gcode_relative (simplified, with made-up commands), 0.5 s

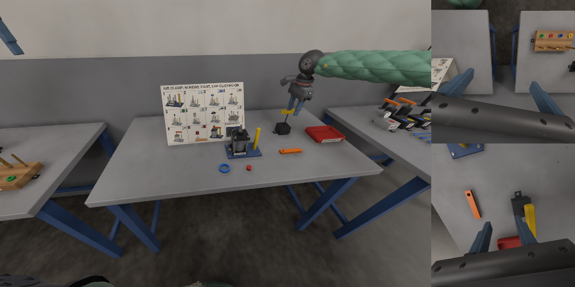R 820 -300 174, -1 0 -100, 97 24 -1, 45. L 546 656 448, 0 0 -100, 0 100 0, 110. Base. Camera 144 11 507, 76 8 -65, 10 -99 0

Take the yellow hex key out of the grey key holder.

T1 G91 G1 X54.4 Y-9.2 Z1.8
